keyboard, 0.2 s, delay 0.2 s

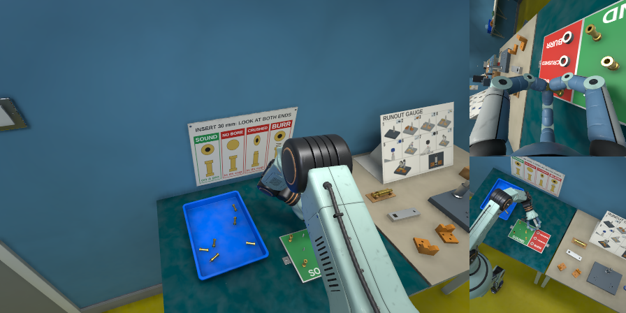R 328 668 471, 83 49 -28, -46 87 17, 5, tips 0 -10 131, 10 6 131, -9 5 131. Base. Camera 732, 0 63 78, 100 0 0

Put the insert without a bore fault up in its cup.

> d5 f5 s1 k1 l1 x5
